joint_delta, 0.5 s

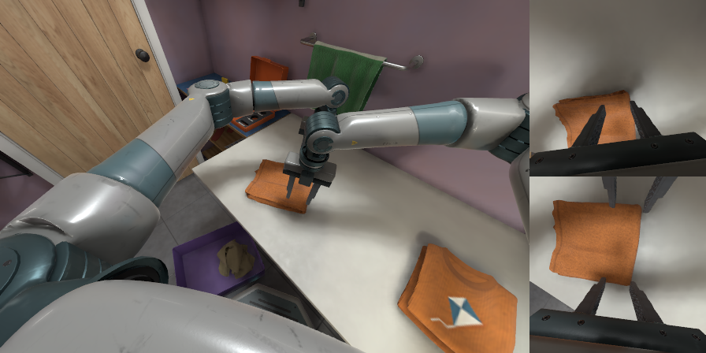R joints 96 16 -101 117 -90 76 103, 468 16 77, 1 5 -100, -4 -100 -5, 55. L joints 86 11 -88 77 91 -96 -116, 639 9 77, -12 6 -99, -4 -100 -5, 56. Torso joints 628. Base. Head 18 50. Camera 130 24 568, 61 20 -77, 31 -95 0

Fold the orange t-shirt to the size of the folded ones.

R489528493518485490492500 L494477494485486505508500 B500500500
